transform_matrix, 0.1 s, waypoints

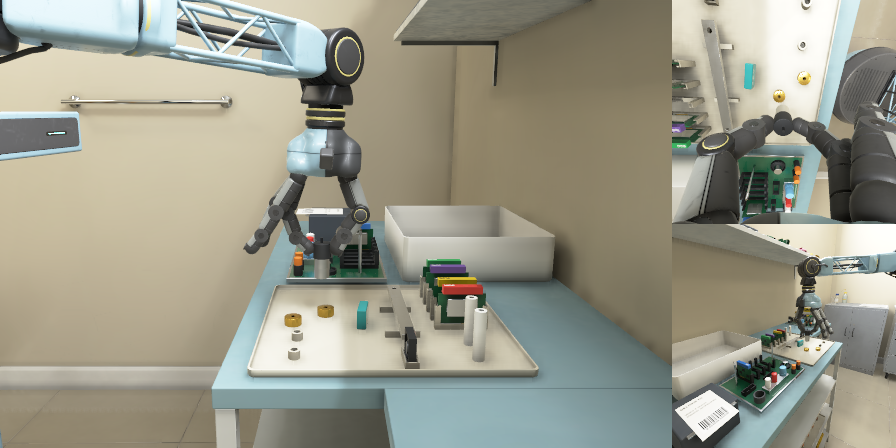R 708 -17 121, -4 -1 -100, -99 -12 4, 21, tips 0 -24 175, 30 104 173, 0 20 178, -30 95 176. Camera 830 -856 321, -12 97 -20, 99 12 0
matrix: 0.120 -0.992 -0.036 0.708 -0.993 -0.120 -0.010 -0.017 0.006 0.037 -0.999 0.121; gripper: 0.021; thumb: 0.000 -0.024 0.175; index: 0.030 0.104 0.173; middle: 0.000 0.020 0.178; ring: -0.030 0.095 0.176

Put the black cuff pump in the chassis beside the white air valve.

matrix: 0.121 -0.992 -0.039 0.691 -0.993 -0.121 -0.005 0.058 0.000 0.040 -0.999 0.128; gripper: 0.007; thumb: 0.000 -0.013 0.172; index: 0.030 0.107 0.170; middle: 0.000 0.004 0.171; ring: -0.030 0.094 0.176
